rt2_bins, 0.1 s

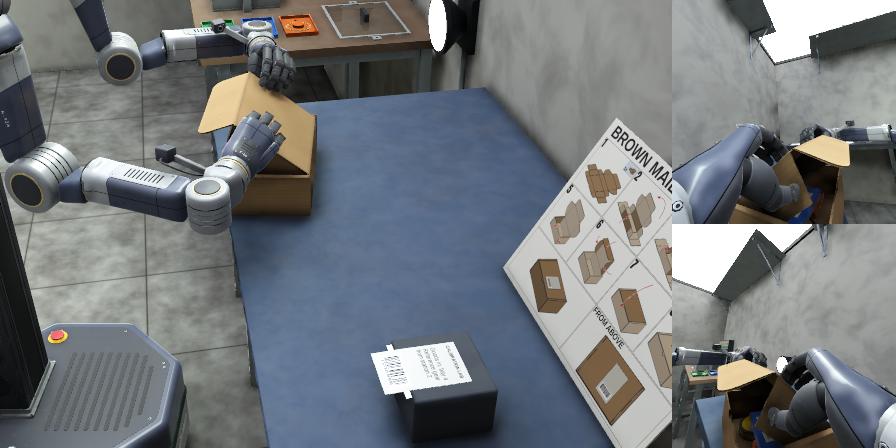R 468 -109 966, -7 88 -48, 55 43 72, 40, tips 15 19 124, 21 74 125, 4 74 125, -12 75 122, -28 77 109. L 473 105 966, -13 -87 -48, -52 47 -71, 40, tips 15 -19 125, 21 -75 126, 4 -74 125, -12 -75 122, -27 -77 109. Base. Camera 618 -1388 1638, 0 83 -55, 100 0 0

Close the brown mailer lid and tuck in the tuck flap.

0 128 128 128 128 128 128 151 128 128 128 128 128 128 128 128 128 128 128 128 128 128 128 128 128 128 128 128 128 154 128 128 128 128 128 128 128 128 128 128 128 128 128 128 128 128 128 128
